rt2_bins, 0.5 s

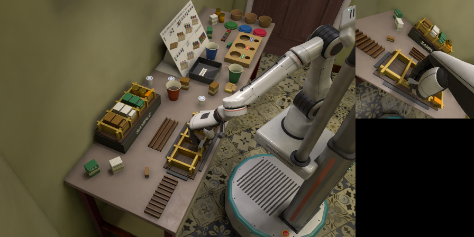R 259 493 94, -9 -5 -100, 90 43 -10, 13, tips 21 49 176, 33 82 178, 9 83 178, -14 60 79, -31 59 72. Base. Camera -297 1119 1188, 50 -44 -75, -64 -77 1

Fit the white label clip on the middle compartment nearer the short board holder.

0 129 128 127 128 128 128 255 128 128 128 128 128 128 127 127 127 128 128 128 128 128 128 128 128 128
